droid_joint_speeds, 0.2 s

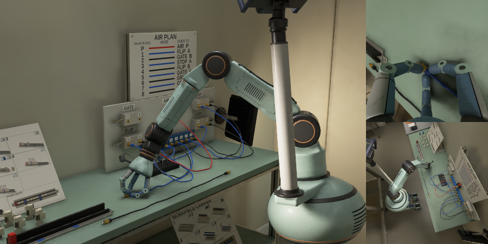R joints -28 42 97 60 25 73, 467 377 5, 9 52 -85, -15 -84 -53, 13, tips 0 -17 132, 12 5 132, -13 5 132. Torso joints 275. Base. Camera -790 1548 659, 63 -74 -21, -76 -65 1

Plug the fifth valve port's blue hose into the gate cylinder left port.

[0.00, -0.07, 0.04, -0.05, 0.02, 0.05, 0.92, 0.000, 0.007, -0.002, 0.003, 0.001, -0.007, 0.022, -0.012, -0.006, 0.000, 0.000, 0.000, 0.00]
